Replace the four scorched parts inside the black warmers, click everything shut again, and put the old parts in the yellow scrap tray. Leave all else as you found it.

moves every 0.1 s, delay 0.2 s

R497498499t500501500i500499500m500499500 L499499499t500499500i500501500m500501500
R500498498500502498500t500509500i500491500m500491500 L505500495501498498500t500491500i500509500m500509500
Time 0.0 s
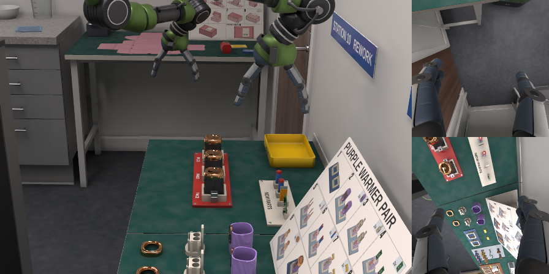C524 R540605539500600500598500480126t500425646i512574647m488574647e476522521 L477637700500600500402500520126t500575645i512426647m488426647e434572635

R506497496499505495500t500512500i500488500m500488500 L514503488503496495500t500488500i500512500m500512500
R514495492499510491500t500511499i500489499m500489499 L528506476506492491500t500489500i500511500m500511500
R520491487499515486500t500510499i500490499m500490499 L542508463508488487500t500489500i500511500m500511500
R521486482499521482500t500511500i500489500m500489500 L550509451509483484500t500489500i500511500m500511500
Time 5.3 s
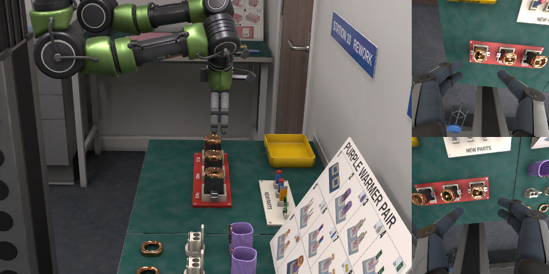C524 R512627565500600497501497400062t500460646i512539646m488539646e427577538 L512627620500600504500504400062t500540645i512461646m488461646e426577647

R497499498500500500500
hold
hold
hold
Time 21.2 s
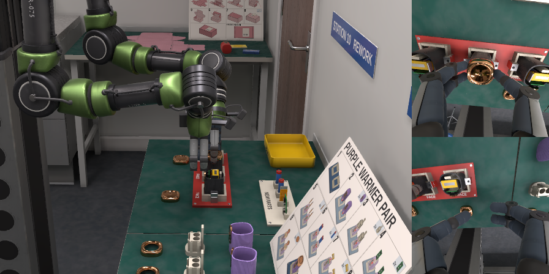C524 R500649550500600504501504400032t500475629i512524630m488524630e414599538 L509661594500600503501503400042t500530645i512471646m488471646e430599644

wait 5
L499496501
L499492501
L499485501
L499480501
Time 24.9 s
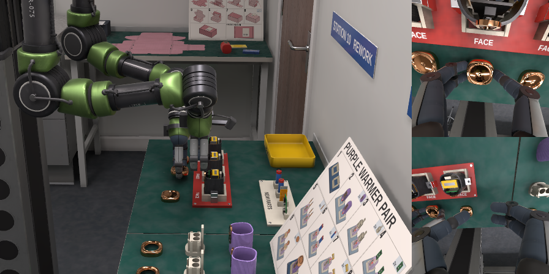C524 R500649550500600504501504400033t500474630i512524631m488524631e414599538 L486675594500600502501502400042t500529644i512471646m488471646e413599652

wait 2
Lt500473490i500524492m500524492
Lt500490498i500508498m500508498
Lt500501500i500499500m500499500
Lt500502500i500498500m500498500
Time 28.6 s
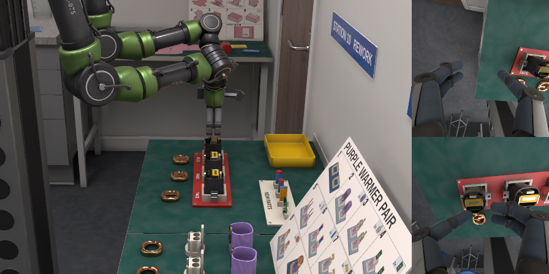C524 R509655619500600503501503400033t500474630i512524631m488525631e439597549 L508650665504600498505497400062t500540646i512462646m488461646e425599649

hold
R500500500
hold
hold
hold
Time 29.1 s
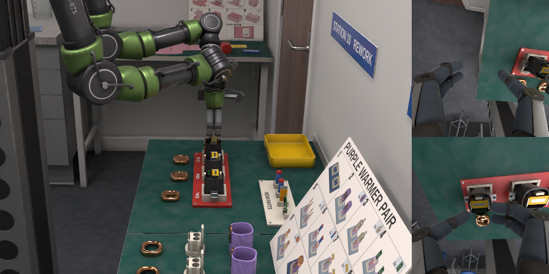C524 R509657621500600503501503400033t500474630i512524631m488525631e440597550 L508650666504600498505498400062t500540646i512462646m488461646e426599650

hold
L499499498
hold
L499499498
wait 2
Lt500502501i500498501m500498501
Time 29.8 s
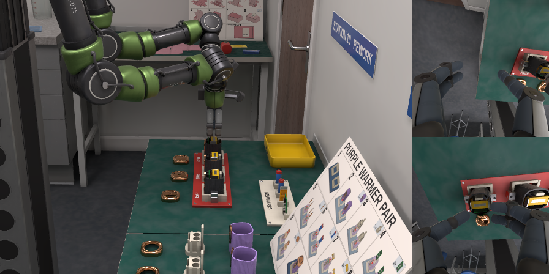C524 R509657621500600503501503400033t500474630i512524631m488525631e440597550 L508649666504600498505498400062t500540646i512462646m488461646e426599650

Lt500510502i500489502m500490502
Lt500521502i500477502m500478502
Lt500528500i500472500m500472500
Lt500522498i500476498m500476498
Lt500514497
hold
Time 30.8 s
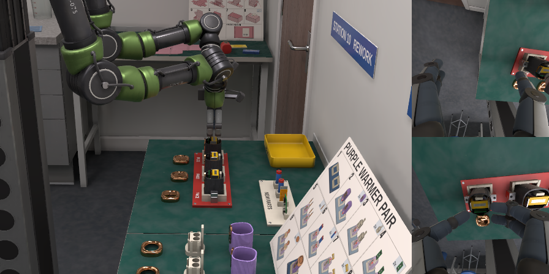C524 R509657621500600503501503400033t500474630i512524631m488525631e440597550 L508649665504600498505498400126t500574645i512427647m488427647e426599649

R500515499 Lt500488500i500510500m500511500
R500514499 Lt500489499i500510499m500510499
R499510499 Lt500489499i500510499m500510499
Lt500488500i500510500m500511500
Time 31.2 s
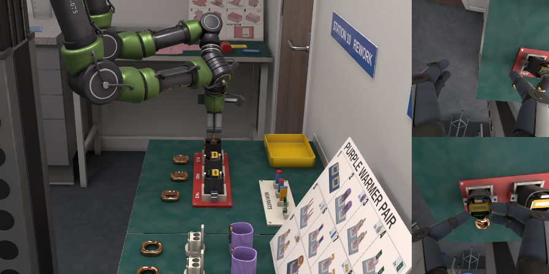C524 R510660621500600503501503400033t500474630i512524631m488525631e440597551 L508649665504600498505498400106t500562646i512438647m488439647e426599650

Lt500487498i500511500m500512500
R499500499 Lt500487493i500512497m500512496
Lt500487487i500511493m500512491
Lt500488487i500513486m500513485
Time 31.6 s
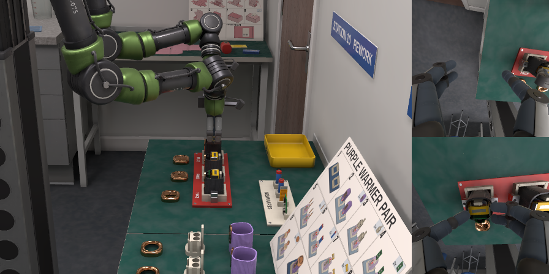C524 R509662621500600503501503400033t500474630i512524631m488525631e440596551 L508649666504600498505498400077t500546644i512452647m488453647e426599650

Lt500489491i500512487m500511488
Lt500489496i500511491m500510493
Rt500502500i500498500m500498500 Lt500490499i500510497m500510498
Rt500505500i500495500m500495500 Lt500487499i500510499m500512499
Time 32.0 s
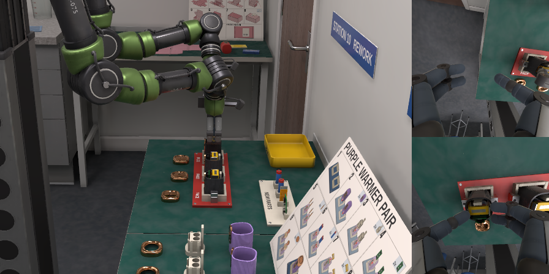C524 R509662621500600503501503400033t500474630i512524631m488525631e440596551 L508649665504600498505498400044t500530630i512469633m488470632e426599650

Rt500505500 Lt500488500i500512500m500512500
Rt500505500i500495500m500495500 Lt500495500i500512500m500510500
Rt500502499i500499499m500499499 Lt500496500i500505500m500505500
Rt500508495i500494497m500494497 Lt500499500i500502500m500501500
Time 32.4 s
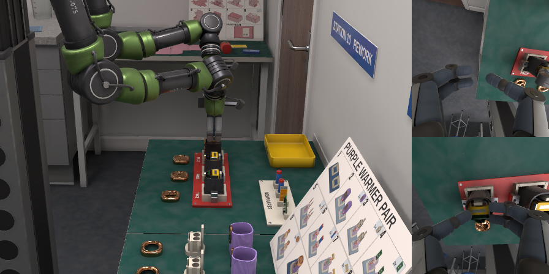C524 R509662621500600504501504400026t500478630i512521631m488521631e440596551 L508649666504600498505498400017t500516630i512481631m488483631e426599650

Rt500516490i500488494m500489494 Lt500494497i500503498m500503498
Rt500523484i500482491m500483491 Lt500499499i500501499m500501499
Rt500524483i500481490m500482490 Lt500496497i500504498m500504498
Lt500493496i500506497m500506497
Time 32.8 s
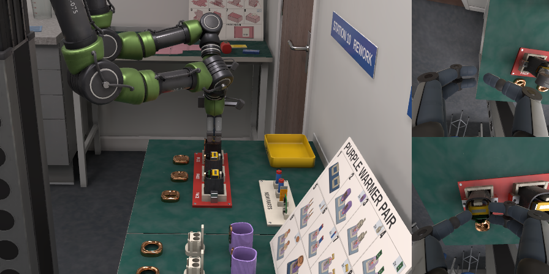C524 R509662621500600503501503400026t500478630i512521631m488521631e440596551 L508650666504600498505498400008t500512628i512487630m488487630e426599650

Rm500481490 Li500506497m500506497
Lt500504503i500499502m500498502
hold
hold
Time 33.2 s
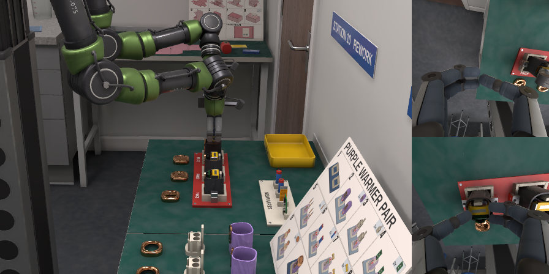C524 R509662621500600503501503400026t500478630i512521631m488521631e440596551 L508649666504600498505498400000t500507626i512491628m488492628e426599650

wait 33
Ri500481489
hold
hold
hold
hold
hold
hold
hold
hold
R499499499
R499497499
R499493499
R499487499
R499480499
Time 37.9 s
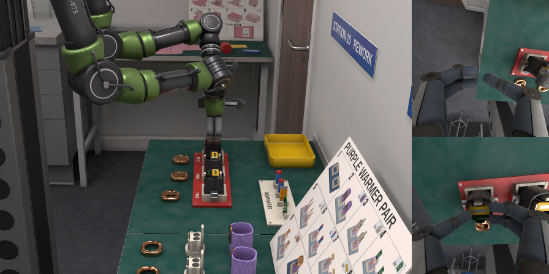C524 R509662621500600503501503400026t500478630i512521631m488521631e440596551 L508650666504600498505498400008t500513629i512489631m488488630e426599650

R499473499
R499471499
R500470500
R500471498
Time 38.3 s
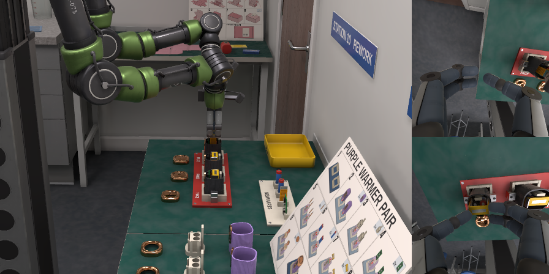C524 R509655621500600504501504400026t500478630i512521631m488521631e440597550 L508649665505600498505498400008t500513629i512489631m488488630e426599649

R499471492
R497471482 L499499498
R494477462 L499500490500501500500
R492484443 L499501480500503501500
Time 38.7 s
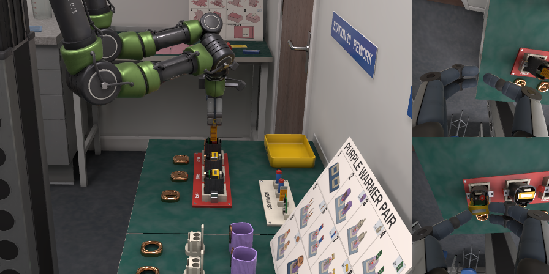C524 R510647620500600504501504400026t500478630i512521631m488521631e440597550 L508650666504600498505498400008t500513629i512489631m488488630e426599650

R490492428 L499503466500507503500
R490496420 L500504454500511506500
R489498417 L500506444500515508500
R489499417 L501507438500517509500
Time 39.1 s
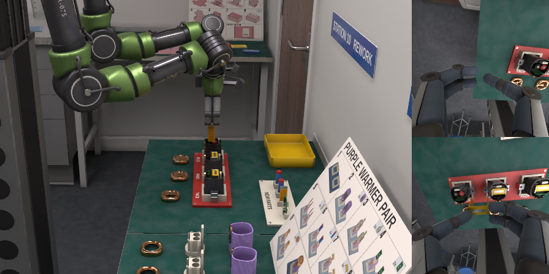C524 R507642603500600504501504400026t500478630i512521631m488521631e433598544 L508650659502600498501498400008t500513629i512489631m488488630e425599649

R489500418 L500507437500518509500
R489500421 L500507439500517509500
R490500429 L499507446500514507500
R491500439 L500508454500510506500
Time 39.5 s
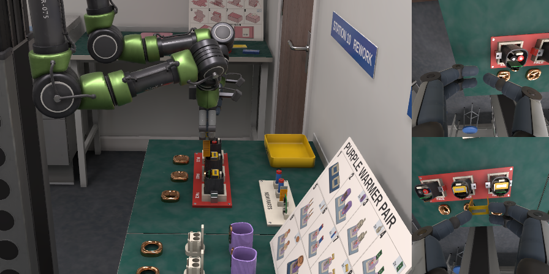C524 R504642577500600504501504400026t500478630i512521631m488521631e422599537 L508653640492600499483498401008t500513629i512489631m488488630e429599649

R493500452 L499511467500507504500
R495500465 L499512479
R497500479 L499510490
hold
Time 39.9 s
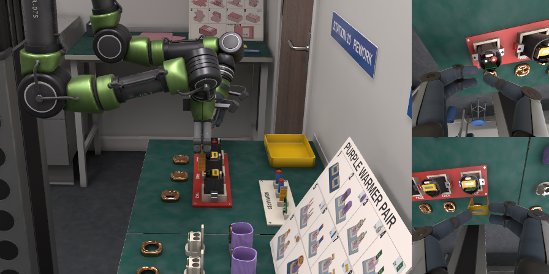C524 R502642558500600504501504400026t500478630i512521631m488521631e416599537 L508656626486599501472497404008t500513629i512489631m488488630e435598647

hold
L499500500
hold
hold
hold
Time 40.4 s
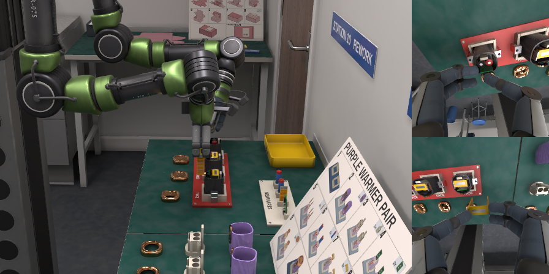C524 R501642554500600504501504400026t500478630i512521631m488521631e416599537 L508658624485599501471497404008t500513629i512489631m488488630e436598647

hold
hold
hold
hold
L499499501
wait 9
L500507500
L500514500500499500500
L500518500
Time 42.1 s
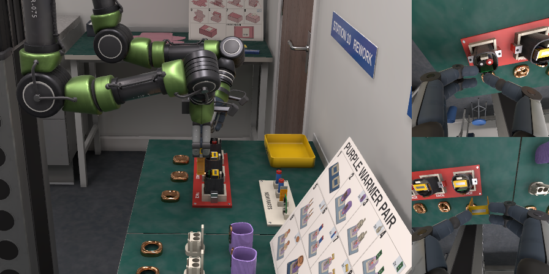C524 R501642554500600503501503400026t500478630i512521631m488521631e416599537 L508658625485599501471496404008t500513629i512489631m488488630e436598647

L499517500
L499512500
hold
hold
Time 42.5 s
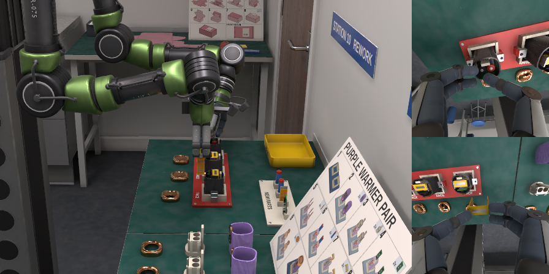C524 R501642554500600503501503400026t500478630i512521631m488521631e416599537 L509663625485599501472496404008t500513629i512489631m488488630e436598647

hold
Li500499500
hold
hold
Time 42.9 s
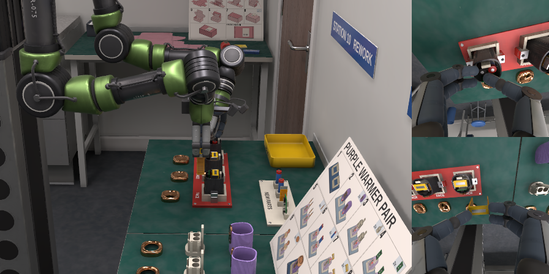C524 R501642554500600503501503400026t500478630i512521631m488521631e416599537 L509664625485599501472497404008t500513629i512489630m488488630e436598647

Li500499501
Lt500498500i500501501m500502500
Lt500495500i500504501m500505500
hold
Lt500498500i500502500m500505500
Li500501499m500500499
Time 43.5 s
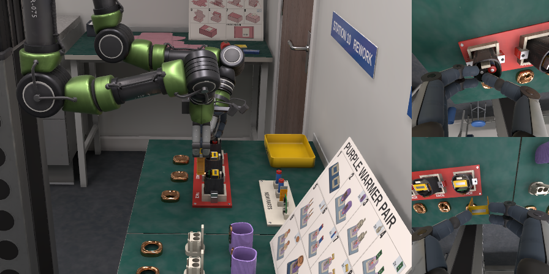C524 R501642554500600503501503400026t500478630i512521631m488521631e416599537 L509664625485599501472497404004t500511630i512489631m488491631e436598647

Lt500496497i500504498m500501499
Rt500524484 Lt500493495i500506497m500503498
Lt500492494i500507496m500504497
Lm500504498
Lt500492495
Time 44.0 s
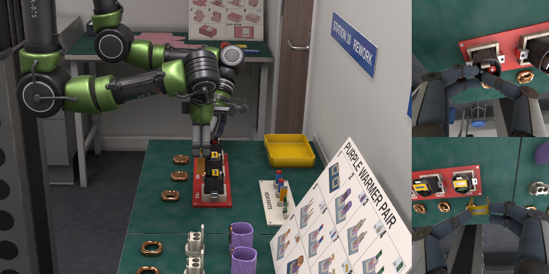C524 R501642554500600504501504400026t500478630i512521631m488521631e416599537 L509664625485599501472497404002t500510630i512489631m488494629e436598647

Li500508497m500501500
hold
hold
hold
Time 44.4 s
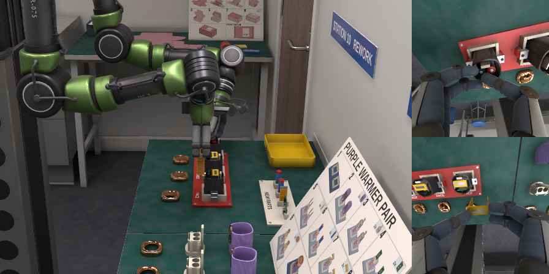C524 R501642554500600504501504400026t500478630i512521631m488521631e416599537 L508664624485599501472497404000t500510629i512489630m488497628e436598647

hold
L499495501
L499488501
L499477501
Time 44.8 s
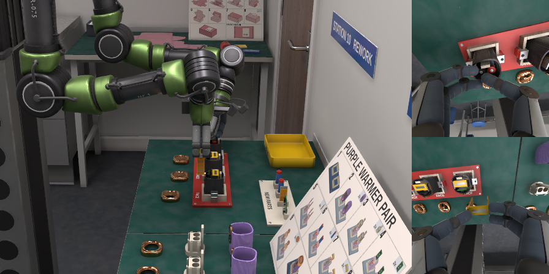C524 R501642554500600504501504400026t500478630i512521631m488521631e416599537 L508664624485599501472497404000t500510629i512488631m488497628e436598647

L500468500i500510495
L499465500
L500466500
L505468503500499499500
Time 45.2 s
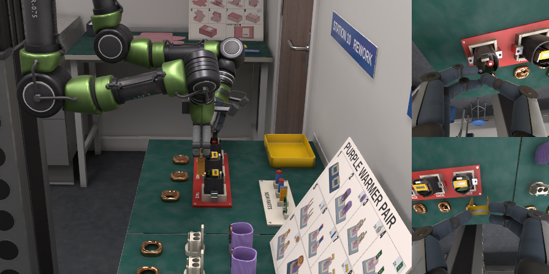C524 R501642554500600503501503400026t500478630i512521631m488521631e416599537 L509657625485599501472496404000t500509629i512488632m488497628e436598647

L514469508499497498500
L529474516498492496500
L543481524496487494500
L553492529495482491500t500494497i500511494m500501500
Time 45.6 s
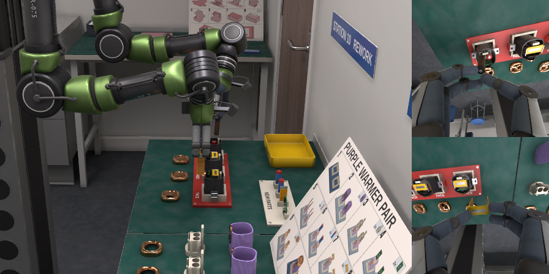C524 R501642554500600504501504400026t500478630i512521631m488521631e416599537 L511647626487599500474496404000t500509628i512488632m488497628e436598647

L557501532495479489500
L557510532496477487500
L556515532497477487500
L556520531497477486500
